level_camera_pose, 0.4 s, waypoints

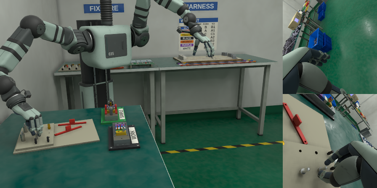R -386 379 853, 7 100 -3, 88 -8 -46, 7, tips 12 25 104, 13 53 105, 6 37 62, -8 34 55. L 310 180 1356, 0 100 0, -66 0 75, 81, tips 13 10 103, 18 -89 104, 3 -89 105, -11 -90 102. Base. Camera 416, -1 27 96, 100 3 0
R404595463507600497588492454007t500500500i500500500m500500500r500500500 L578545589500600500434500575081t500500500i500500500m500500500r500500500 B500500500

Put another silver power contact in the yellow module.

R404595463507600497588492454000t501505500i501494500m500499499
